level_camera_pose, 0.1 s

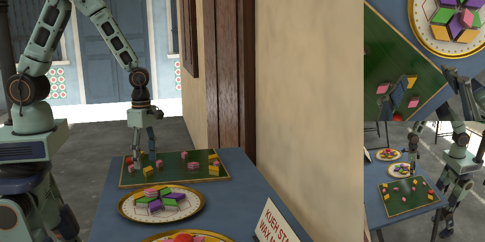R -147 433 1254, 0 100 -1, -45 -1 -90, 82. Base. Camera 524, -1 24 97, 100 5 0
R463608564500600499455499410082 B500500500

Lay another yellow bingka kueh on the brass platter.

R461608577499600500466499406082
